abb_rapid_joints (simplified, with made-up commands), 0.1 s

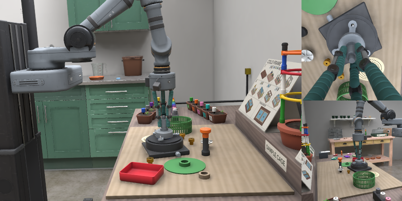R joints 16 -23 43 126 -2 12 -117, 510 -10 127, 0 0 -100, -87 -49 0, 22. Torso joints 883. Base. Camera 514 -1223 439, -4 98 -18, 100 4 -4
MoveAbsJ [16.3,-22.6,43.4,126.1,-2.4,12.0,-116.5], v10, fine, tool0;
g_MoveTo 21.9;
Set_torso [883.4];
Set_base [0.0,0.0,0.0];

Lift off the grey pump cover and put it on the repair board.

MoveAbsJ [16.3,-22.5,39.5,126.6,-3.6,16.1,-117.5], v200, fine, tool0;
g_MoveTo 16.8;
Set_base [0.0,-0.1,0.0];
